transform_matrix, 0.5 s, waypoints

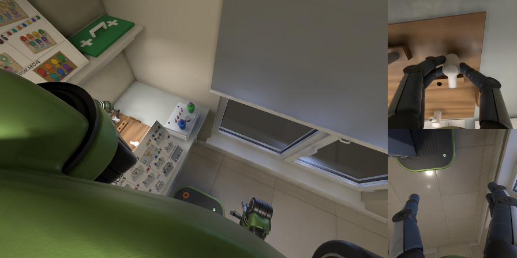R 152 -219 -6, 11 0 -99, 99 0 11, 126, tips 0 -75 146, 12 74 147, -12 74 147. L 353 747 49, 0 0 -100, 98 -21 0, 22, tips 0 20 145, 12 -20 147, -12 -19 147. Base. Head 25 62. Camera 89 30 915, 43 20 -88, 42 -91 0
right matrix: -0.004 0.994 0.107 0.152 1.000 0.004 -0.001 -0.219 -0.002 0.107 -0.994 -0.006; gripper: 0.126; thumb: 0.000 -0.075 0.146; index: 0.012 0.074 0.147; middle: -0.012 0.074 0.147
left matrix: 0.215 0.977 0.001 0.353 0.977 -0.215 -0.002 0.747 -0.002 0.001 -1.000 0.049; gripper: 0.022; thumb: 0.000 0.020 0.145; index: 0.012 -0.020 0.147; middle: -0.012 -0.019 0.147
base: 0.000 0.000 0.000
head: 0.436 1.082

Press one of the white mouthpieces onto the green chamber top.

right matrix: -0.004 0.994 0.107 0.152 1.000 0.004 -0.001 -0.219 -0.001 0.107 -0.994 -0.006
left matrix: 0.289 0.957 -0.025 0.440 0.938 -0.288 -0.194 0.678 -0.193 0.033 -0.981 0.104; gripper: 0.008; thumb: 0.000 0.013 0.143; index: 0.012 -0.013 0.145; middle: -0.012 -0.014 0.145
head: 0.437 1.082
